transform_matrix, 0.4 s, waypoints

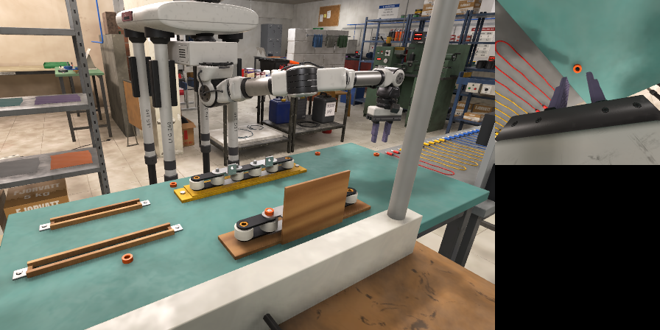R 657 459 67, 0 0 -100, -44 -90 0, 34. Base. Camera 1245 -577 399, -75 54 -38, 58 81 2
matrix: 0.898 -0.440 0.001 0.657 -0.440 -0.898 -0.003 0.459 0.002 0.002 -1.000 0.067; gripper: 0.034
base: 0.000 0.000 0.000

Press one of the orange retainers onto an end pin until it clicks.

matrix: 0.898 -0.440 0.004 0.658 -0.440 -0.898 0.006 0.459 0.000 -0.007 -1.000 0.015
